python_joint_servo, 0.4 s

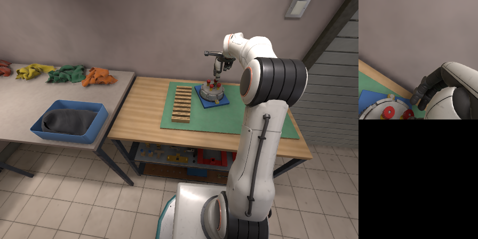R joints 2 32 78 -13 38 -5, 819 -12 919, 2 -1 -100, 100 -8 2, 23, tips 21 44 177, 34 88 178, 9 89 178, -14 57 93, -30 56 84. Torso joints 406. Base. Head 5 52. Camera 17 163 1465, 61 5 -79, 9 -100 0
arm.servo_j([0.033, 0.550, 1.357, -0.235, 0.661, -0.087])
arm.gripper.move(0.023)
arm.move_thumb(0.021, 0.044, 0.177)
arm.move_index(0.034, 0.088, 0.178)
arm.move_middle(0.009, 0.089, 0.178)
arm.move_ring(-0.014, 0.057, 0.093)
arm.move_little(-0.030, 0.056, 0.084)
torso.move(0.406)
base.move(0.000, 0.000, 0.000)
head.move(0.086, 0.906)

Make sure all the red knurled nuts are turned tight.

arm.servo_j([0.115, 0.604, 1.276, 0.199, 0.784, -0.853])
arm.move_thumb(0.021, 0.045, 0.177)
arm.move_ring(-0.014, 0.056, 0.093)
head.move(0.085, 0.906)
